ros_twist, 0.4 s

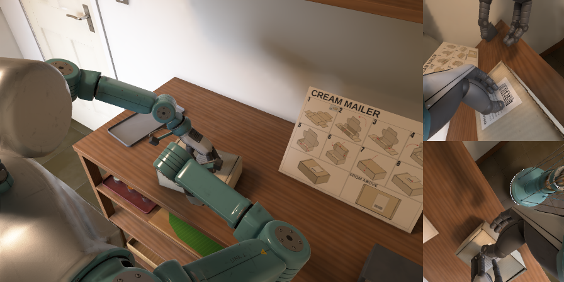R 455 -40 155, 86 19 -47, -44 -19 -88, 45, tips 15 17 124, 21 77 125, 4 77 126. L 531 59 95, 8 1 -100, -29 96 -1, 29, tips 15 -25 124, 21 -68 126, 4 -70 125. Base. Camera 6 -424 847, 56 47 -68, 62 -78 -3

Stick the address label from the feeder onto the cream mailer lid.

right_twist: {linear: {x: 0.000, y: 0.000, z: 0.000}, angular: {x: 0.00, y: 0.00, z: 0.00}}
right_gripper: {position: 0.045}
right_thumb: {thumb_x: 0.000, thumb_y: 0.000, thumb_z: 0.000}
right_index: {index_x: 0.000, index_y: 0.000, index_z: 0.000}
right_middle: {middle_x: 0.000, middle_y: 0.000, middle_z: 0.000}
left_twist: {linear: {x: -0.044, y: -0.011, z: 0.030}, angular: {x: 0.00, y: 0.00, z: 0.00}}
left_gripper: {position: 0.030}
left_thumb: {thumb_x: 0.000, thumb_y: 0.000, thumb_z: 0.000}
left_index: {index_x: 0.000, index_y: 0.000, index_z: 0.000}
left_middle: {middle_x: 0.000, middle_y: 0.000, middle_z: 0.000}
cmd_vel: {linear: {x: 0.000, y: 0.000}, angular: {z: 0.000}}
